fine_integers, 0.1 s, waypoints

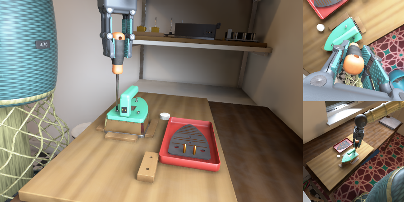R 545 -111 235, 0 1 -100, -64 -76 -1, 31. Camera 798 -593 280, -29 90 -31, 94 32 5
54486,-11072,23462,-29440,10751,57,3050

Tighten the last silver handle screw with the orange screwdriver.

54490,-11023,24231,-29920,9591,-12,2095
